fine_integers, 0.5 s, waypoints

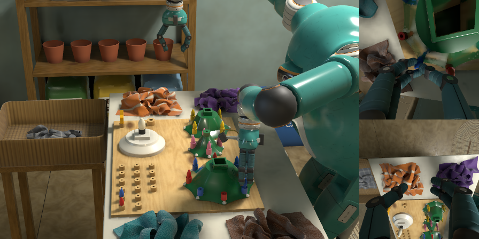R 461 -443 964, 0 0 -100, -100 -1 0, 47, tips 0 -32 145, 12 32 147, -12 31 147. L 315 236 823, 5 30 -95, -28 -91 -31, 0, tips 0 7 144, 12 -12 147, -12 1 143. Base. Camera 631 1543 1714, -9 -88 -47, -100 9 1
46126,-44256,96382,22309,-22117,22,4659,0,-3218,14533,1151,3180,14671,-1152,3122,14650,31500,23599,82307,-27975,4124,-47,0,0,725,14412,1151,-1198,14655,-1152,75,14329,0,0,0

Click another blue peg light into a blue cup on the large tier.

46149,-44238,96354,22305,-22113,16,4682,0,-3202,14496,1152,3221,14667,-1151,3074,14638,31544,23677,80521,-27984,4123,-22,0,0,-973,13560,1152,544,13958,-1151,728,13999,-6,-8,0
